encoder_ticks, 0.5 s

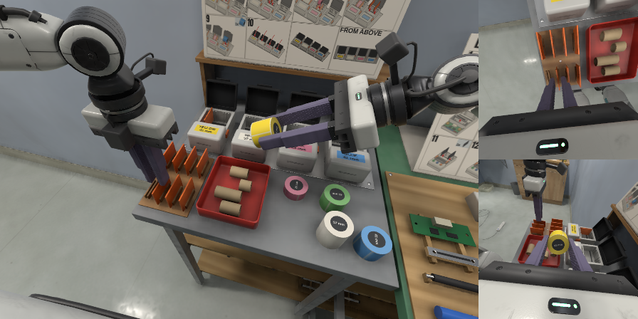R joints 91 45 -91 105 -51 38 -46, 463 26 151, 5 87 -50, 100 -6 0, 50. L joints 114 57 -110 122 101 -84 59, 377 238 65, 0 0 -100, -6 -100 0, 16. Torso joints 282. Base. Head 12 49. Camera 146 16 426, 65 14 -75, 21 -98 0
3078,2563,1008,3246,1464,2483,1525,50,3348,2702,794,3439,3198,1097,2715,16,282,0,0,2048,2187,2601

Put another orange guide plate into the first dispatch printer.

3079,2563,1008,3247,1464,2484,1526,40,3325,2704,783,3443,3171,1116,2718,16,282,0,0,2048,2187,2601
